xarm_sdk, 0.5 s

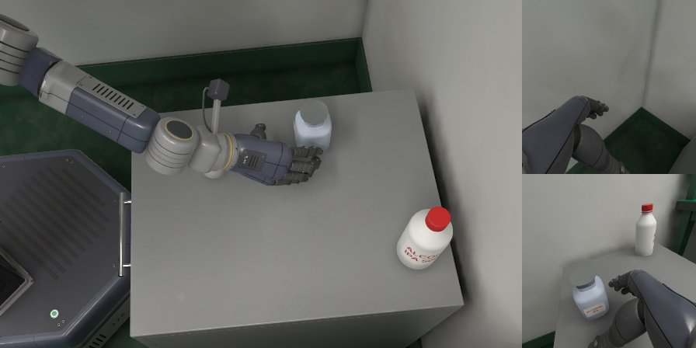R 443 -453 52, 68 12 -72, 17 -99 0, 96, tips 15 -9 124, 21 103 125, 4 103 125, -13 103 122, -28 102 103. L 399 -1 272, 21 -45 -87, -92 -39 -2, 96, tips 15 12 123, 21 -106 124, 4 -106 125, -13 -107 122, -28 -104 102. Camera 83 -750 952, 28 30 -91, 64 -76 -5
right.set_servo_cartesian([442.7, -452.5, 52.3, 179.6, -44.0, 10.2])
right.set_gripper_position(850)
right.move_thumb(14.7, -9.1, 123.8)
right.move_index(20.9, 102.5, 125.3)
right.move_middle(4.1, 103.1, 125.4)
right.move_ring(-12.9, 103.2, 121.7)
right.move_little(-27.8, 102.4, 103.4)
left.set_servo_cartesian([399.1, -1.4, 271.8, -178.8, -29.5, -67.3])
left.set_gripper_position(850)
left.move_thumb(15.0, 11.9, 123.1)
left.move_index(21.1, -105.6, 124.2)
left.move_middle(4.0, -106.2, 125.3)
left.move_ring(-12.6, -106.9, 121.5)
left.move_little(-28.2, -104.4, 102.2)

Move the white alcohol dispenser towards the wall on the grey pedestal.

right.set_servo_cartesian([490.8, -470.3, 50.2, 179.5, -44.0, 10.5])
right.move_thumb(14.8, -9.3, 124.4)
right.move_index(20.9, 102.4, 125.4)
right.move_middle(4.1, 103.0, 125.4)
right.move_ring(-12.9, 103.4, 121.7)
right.move_little(-27.8, 102.6, 103.4)
left.set_servo_cartesian([399.1, -1.8, 271.8, -178.8, -29.6, -67.3])
